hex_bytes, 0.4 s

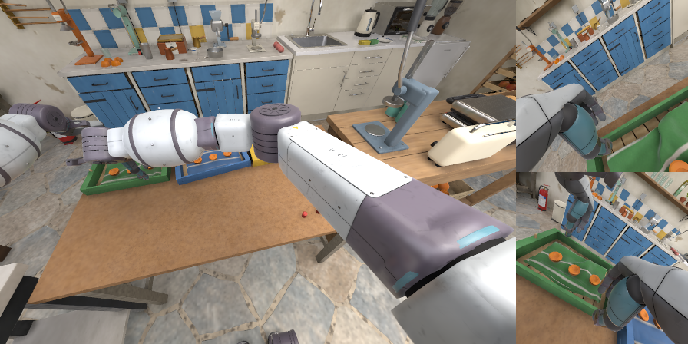R -447 520 446, 0 100 1, -23 -1 97, 37, tips 21 30 153, 30 87 155, 6 87 154. L -673 519 582, 1 100 -1, 22 -1 -97, 40, tips 22 -28 153, 30 -88 154, 6 -88 155. Base. Head -12 50. Camera 602, 0 77 64, 100 0 0

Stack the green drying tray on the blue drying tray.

7FE7ED922800800800B758068188007FF7E08008017F28007E67EF94F8037F2800B7F8027EB7FA8008147FA80080F7FE800800800800800
